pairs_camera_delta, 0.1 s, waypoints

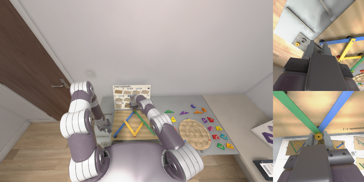R -25 209 1022, 0 67 74, -99 10 -9, 35. L -262 339 809, 0 67 74, 82 -43 38, 32. Base. Camera 956, 0 -67 -74

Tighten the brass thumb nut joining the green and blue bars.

R: position x=+0 y=+1 z=+0 rotation rx=+0.0 ry=+0.1 rz=+0.2 | L: position x=+0 y=+0 z=+0 rotation rx=+0.0 ry=-0.2 rz=-0.2 | base forward=+0 left=+1 turn_left=+0.0
